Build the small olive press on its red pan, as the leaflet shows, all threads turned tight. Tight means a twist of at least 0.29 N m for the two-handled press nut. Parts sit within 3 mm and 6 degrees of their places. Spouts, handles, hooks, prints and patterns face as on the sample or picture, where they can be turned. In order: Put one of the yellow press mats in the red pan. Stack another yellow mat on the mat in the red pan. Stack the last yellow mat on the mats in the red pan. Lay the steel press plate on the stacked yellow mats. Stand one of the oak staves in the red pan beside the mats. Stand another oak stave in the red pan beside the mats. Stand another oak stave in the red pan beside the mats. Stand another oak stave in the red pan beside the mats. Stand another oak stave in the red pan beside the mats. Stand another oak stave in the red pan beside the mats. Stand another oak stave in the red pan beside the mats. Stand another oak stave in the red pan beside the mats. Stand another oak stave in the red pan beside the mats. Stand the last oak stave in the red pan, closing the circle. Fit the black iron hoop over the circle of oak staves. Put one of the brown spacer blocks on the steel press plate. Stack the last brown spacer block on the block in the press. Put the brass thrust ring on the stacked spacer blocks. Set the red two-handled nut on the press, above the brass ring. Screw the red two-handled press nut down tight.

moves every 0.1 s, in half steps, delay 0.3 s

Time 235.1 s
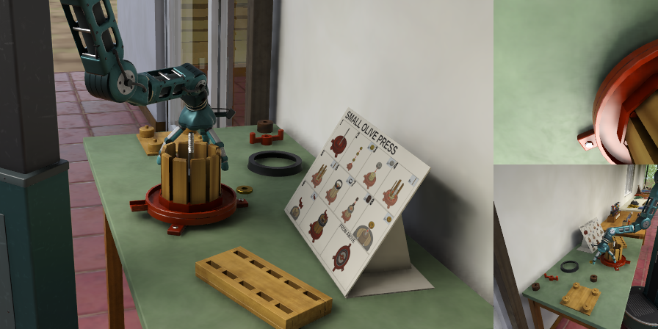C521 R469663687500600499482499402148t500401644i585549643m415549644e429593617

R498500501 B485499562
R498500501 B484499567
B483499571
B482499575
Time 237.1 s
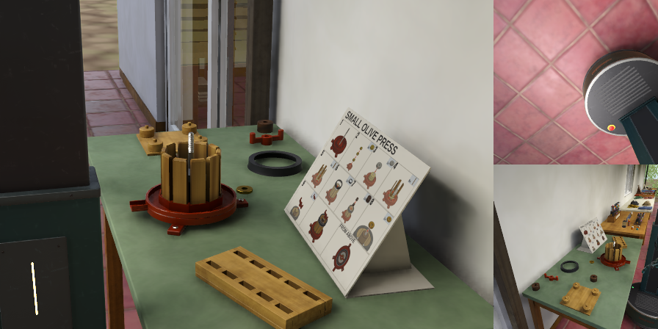C521 R368663673501600499558499419148t500401644i585549643m415549644e390593596

B549500500
B555500500
B560500501
B564500501
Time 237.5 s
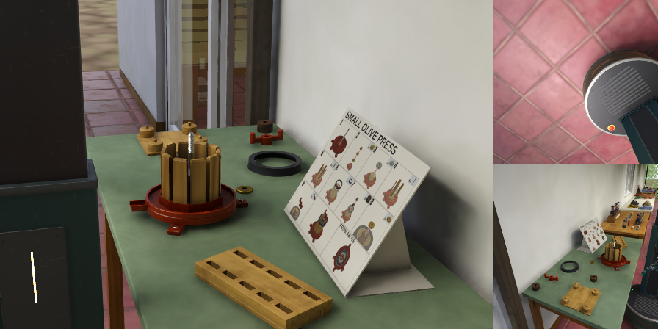C521 R365663685500600500558500418148t500401644i585549643m415549644e387593608

B566500500
B566500500
B564500500
B560500500
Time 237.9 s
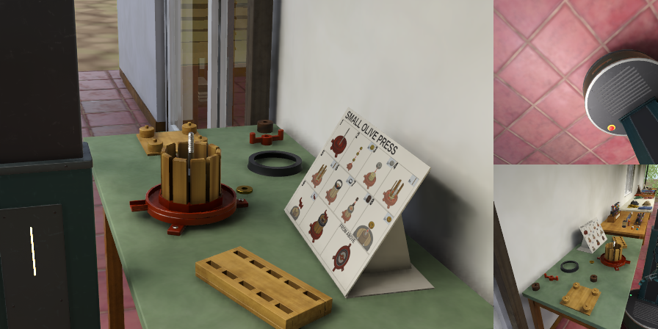C521 R357663710500600499558499419148t500401644i585549643m415549644e379593633

B554500500
B547500500
B539500500
B530500500
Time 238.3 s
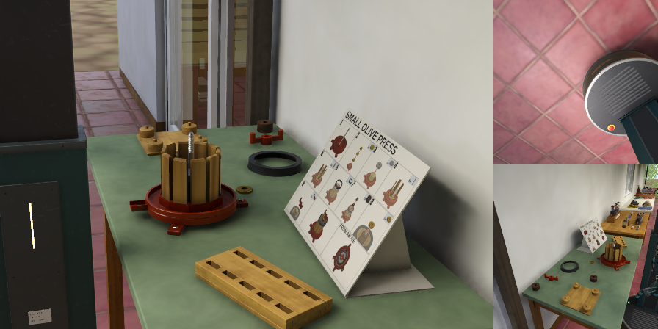C521 R348663738501600499558499419148t500401644i585549643m415549644e371593660

B520500500
B509500500
B502500497
B502500492
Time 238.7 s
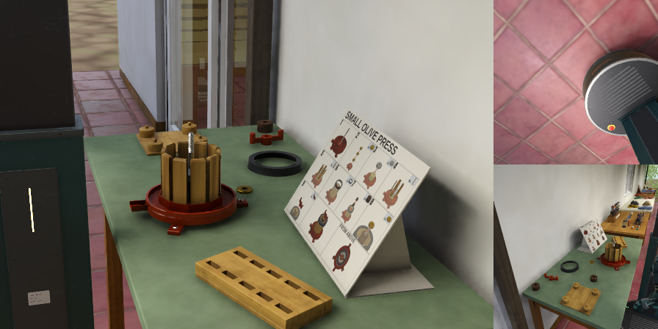C521 R343663755501600499558499419148t500401644i585549643m415549644e365593677

R501498496 B505500484
B507500477
B510499470
R501502504 B512499464
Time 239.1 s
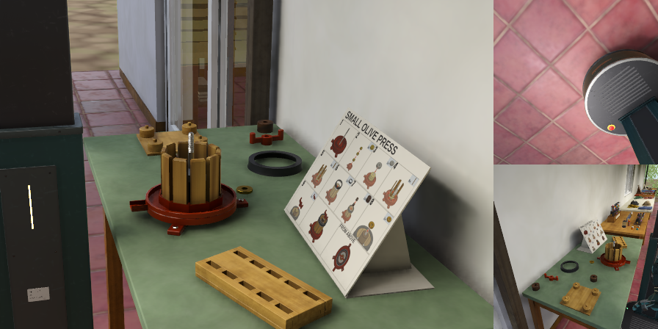C521 R344663757501600499557499418148t500401644i585549643m415549644e365593679

B514499458
B516499453
B518499447
R502500502500502500500 B520499442
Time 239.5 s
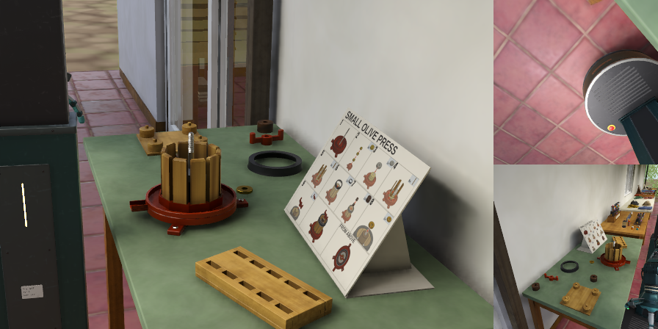C521 R354663764501600499550499413148t500401644i585549643m415549644e368593684

R502502502 B521498437
B522498433
B524498430
B525498427
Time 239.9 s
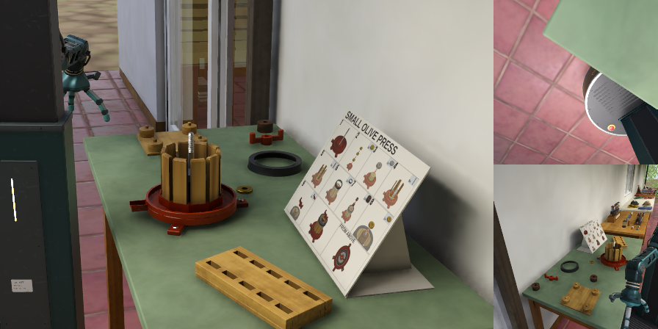C521 R373663773500600499535499406148t500401644i585549643m415549644e375593692

B526498423
B526498421
B527498419
B527497418
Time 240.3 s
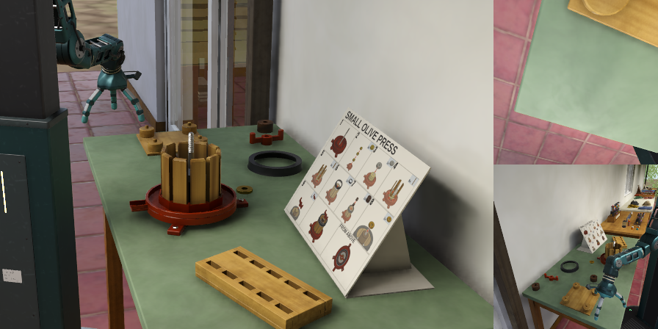C521 R402663780500600499513499401148t500401644i585549643m415549644e385593701

B528497418
R502500499 B527497420
B527497421
B527497421
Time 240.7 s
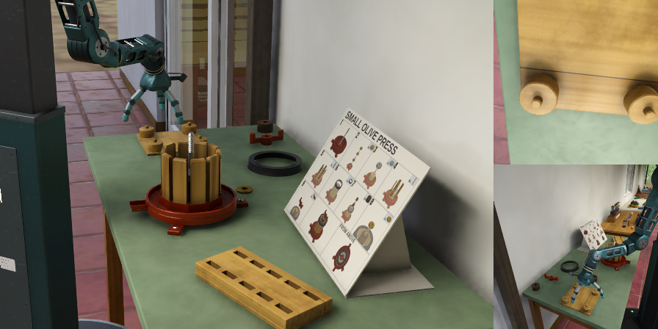C521 R435663781500600499488499401148t500401644i585549643m415549644e400593708

B526497423
B525498425
B524498428
B523498431
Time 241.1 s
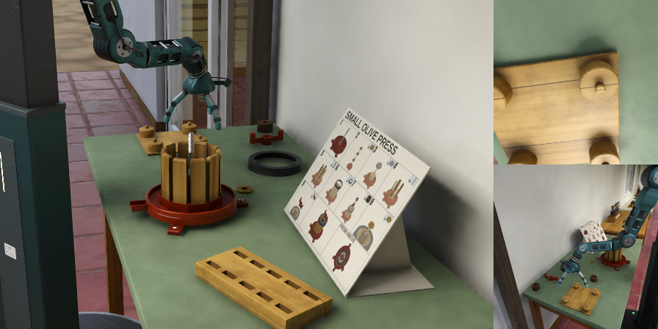C521 R469663773500600499463499407148t500401644i585549643m415549644e416593712

B522498434
B520498439
B518498444
B517498449
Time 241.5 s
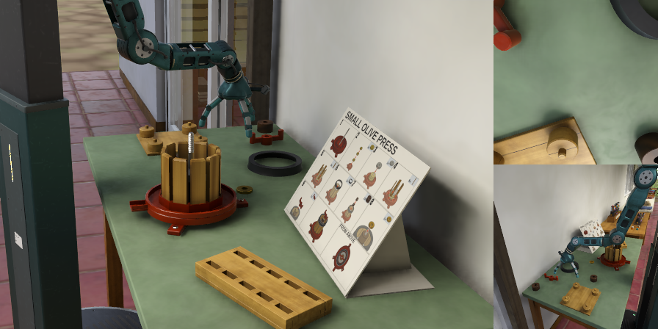C521 R496663759499600499443499418148t500401644i585549643m415549644e430593712

R497498501 B515498455
B513498461
B510498467
B508498474
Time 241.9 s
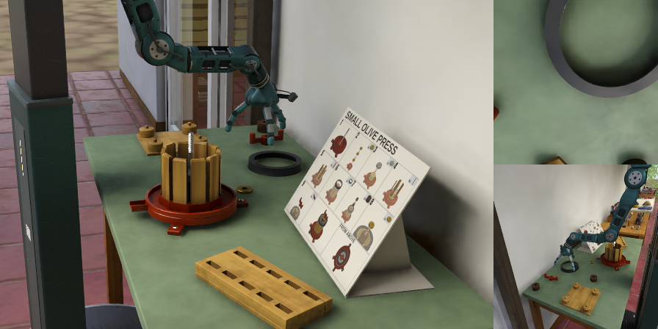C521 R514663745499600499430499429148t500401644i585549643m415549644e441593709

B506499480
B504499486
R499500502
hold
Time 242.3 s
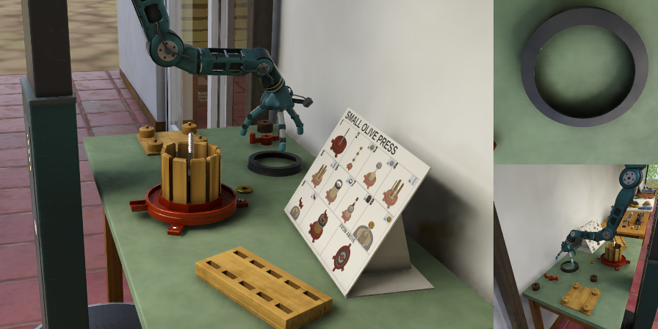C521 R524663735499600499423499437148t500401644i585549643m415549644e448593707

hold
hold
hold
R500500500500498500500
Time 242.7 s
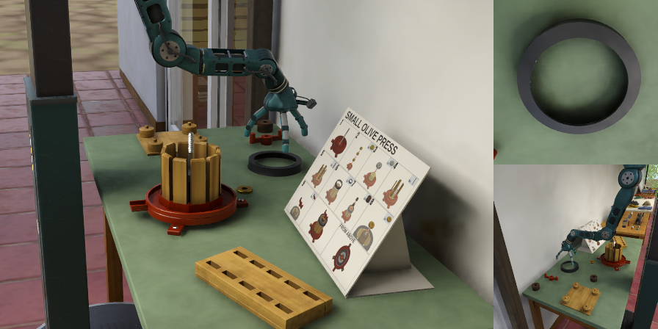C521 R525663733499600499421499438148t500401644i585549643m415549644e449593706

hold
R500500500
hold
hold
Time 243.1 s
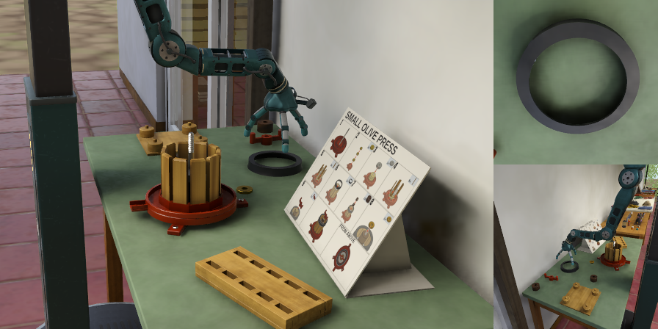C521 R525663732499600499421499438148t500401644i585549643m415549644e449593706

R496508501500504500500 B500500500
R491518501501510498500
R489520500501510498500
R491516501500508500500
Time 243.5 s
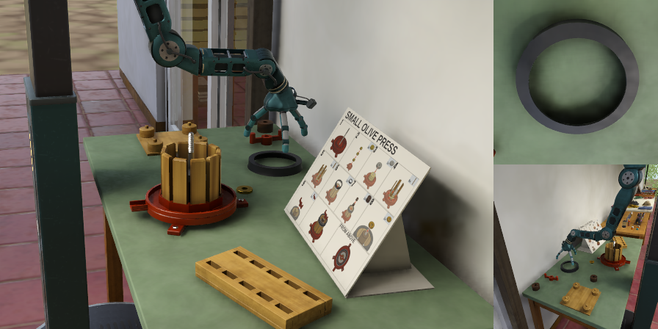C521 R525663732499600499421499438148t500401644i585549643m415549644e449593706

R494508500500506500500
hold
hold
hold
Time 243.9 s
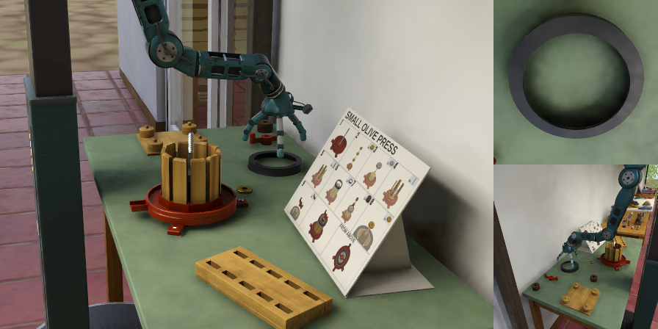C521 R523667732500600500417500444148t500401644i585549643m415549644e447594706

R501520498
R501538498
R500542500
R502540501
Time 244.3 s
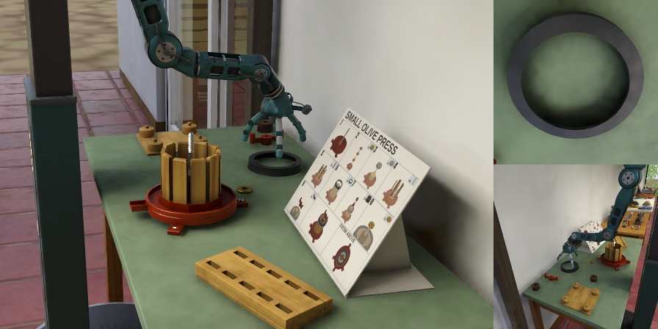C521 R523667732500600500417500444148t500401644i585549643m415549644e446594706

R502536501
R500528500
R498516499
hold
